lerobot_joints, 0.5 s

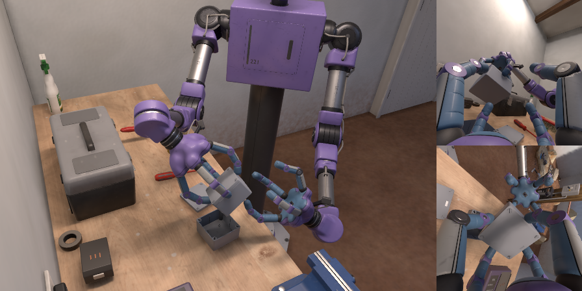R joints 48 1 74 113 -149 55, 689 -82 207, -2 71 -71, 86 37 35, 95, tips 0 -57 178, 57 0 178, 0 58 178, -57 0 178. L joints 26 0 57 -90 110 -161, 638 38 183, 7 -81 58, -48 49 73, 123, tips 0 72 179, 71 0 179, 0 -71 179, -71 0 179. Camera 1412 18 887, -79 -12 -60, -19 98 4
{"right_j1.pos": 48.0, "right_j2.pos": 1.3, "right_j3.pos": 74.0, "right_j4.pos": 112.8, "right_j5.pos": -149.5, "right_j6.pos": 54.8, "right_grip.pos": 49, "right_thumb_x.pos": 0.0, "right_thumb_y.pos": -56.8, "right_thumb_z.pos": 178.4, "right_index_x.pos": 57.3, "right_index_y.pos": -0.3, "right_index_z.pos": 178.3, "right_middle_x.pos": -0.2, "right_middle_y.pos": 57.6, "right_middle_z.pos": 178.4, "right_ring_x.pos": -57.1, "right_ring_y.pos": -0.3, "right_ring_z.pos": 178.3, "left_j1.pos": 25.5, "left_j2.pos": -0.3, "left_j3.pos": 56.7, "left_j4.pos": -90.1, "left_j5.pos": 110.4, "left_j6.pos": -160.8, "left_grip.pos": 63, "left_thumb_x.pos": 0.0, "left_thumb_y.pos": 71.6, "left_thumb_z.pos": 178.6, "left_index_x.pos": 71.4, "left_index_y.pos": 0.0, "left_index_z.pos": 178.6, "left_middle_x.pos": 0.0, "left_middle_y.pos": -71.4, "left_middle_z.pos": 178.6, "left_ring_x.pos": -71.4, "left_ring_y.pos": 0.0, "left_ring_z.pos": 178.6}

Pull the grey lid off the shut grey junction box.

{"right_j1.pos": 44.0, "right_j2.pos": 1.1, "right_j3.pos": 80.8, "right_j4.pos": 123.4, "right_j5.pos": -148.1, "right_j6.pos": 61.1, "right_grip.pos": 41, "right_thumb_x.pos": 0.0, "right_thumb_y.pos": -48.2, "right_thumb_z.pos": 176.3, "right_index_x.pos": 44.8, "right_index_y.pos": 0.0, "right_index_z.pos": 175.5, "right_middle_x.pos": 0.0, "right_middle_y.pos": 44.4, "right_middle_z.pos": 175.5, "right_ring_x.pos": -44.4, "right_ring_y.pos": 0.0, "right_ring_z.pos": 175.7, "left_j1.pos": 26.0, "left_j2.pos": -3.9, "left_j3.pos": 59.0, "left_j4.pos": -91.3, "left_j5.pos": 105.8, "left_j6.pos": -158.0, "left_grip.pos": 63, "left_thumb_x.pos": 0.0, "left_thumb_y.pos": 71.8, "left_thumb_z.pos": 178.6, "left_index_x.pos": 71.8, "left_index_y.pos": 0.0, "left_index_z.pos": 178.6, "left_middle_x.pos": 0.0, "left_middle_y.pos": -71.8, "left_middle_z.pos": 178.6, "left_ring_x.pos": -71.8, "left_ring_y.pos": 0.0, "left_ring_z.pos": 178.6}
